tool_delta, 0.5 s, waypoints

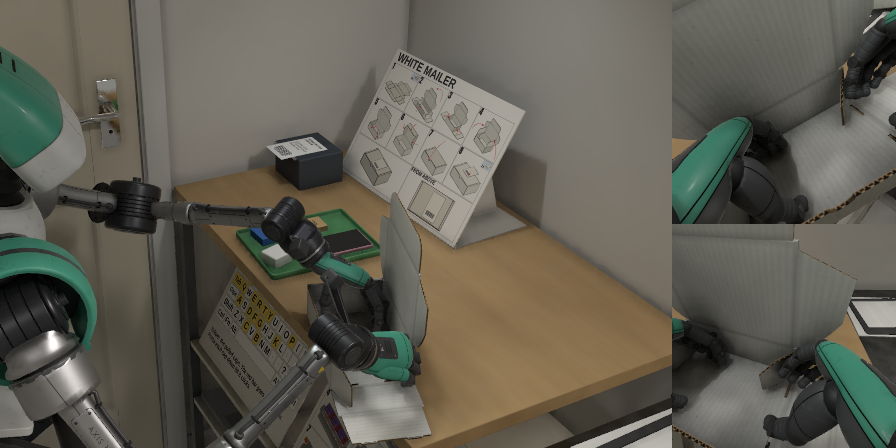R 85 972 1320, -15 80 57, 97 0 26, 48, tips 15 15 124, 21 77 125, 4 79 125, -13 79 121, -27 81 109. L 50 995 1452, 8 96 -27, -99 5 -11, 64, tips 17 -9 124, 21 -87 125, 4 -87 125, -12 -90 121, -27 -89 109. Base. Camera 1834, 1 48 88, 100 -2 0

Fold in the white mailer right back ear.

R513504510499492499501t500501500i500501500m500500500r500500500l500500500 L496501510499500499502t498502500i500501500m500500500r499502501l500498499 B500500500
